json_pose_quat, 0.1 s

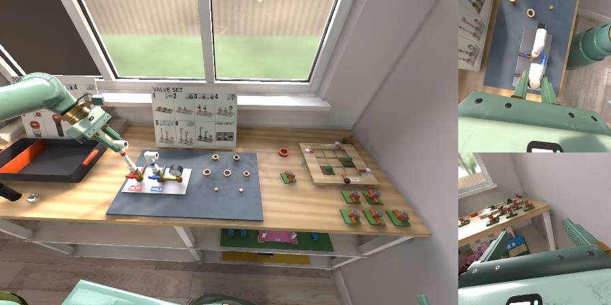R 237 -531 31, 98 -20 -7, -20 -98 -3, 110. L 474 455 219, 6 -47 -88, -99 -13 0, 24. Camera 146 14 593, 69 12 -71, 18 -98 0
{"right": {"position": [0.237, -0.531, 0.031], "rotation": [0.057, 0.726, -0.087, 0.679], "gripper": 0.110}, "left": {"position": [0.474, 0.455, 0.219], "rotation": [0.163, 0.729, -0.639, 0.182], "gripper": 0.024}}

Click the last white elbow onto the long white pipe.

{"right": {"position": [0.237, -0.531, 0.030]}, "left": {"rotation": [0.162, 0.730, -0.639, 0.181], "gripper": 0.044}}
